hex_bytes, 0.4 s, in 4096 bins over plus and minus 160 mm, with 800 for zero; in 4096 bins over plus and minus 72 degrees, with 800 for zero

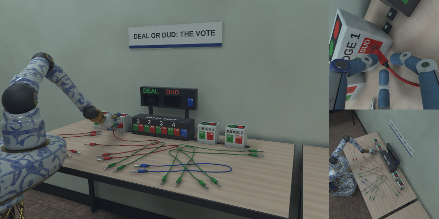R -298 446 1554, 36 55 75, -25 83 -50, 23, tips 0 -19 146, 17 10 146, -17 10 146. Base. Camera 489, 0 21 98, 100 2 0

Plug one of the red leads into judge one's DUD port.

7F788377F9C67F87FCFAB8008987C474479B7B18B77977A7800800800
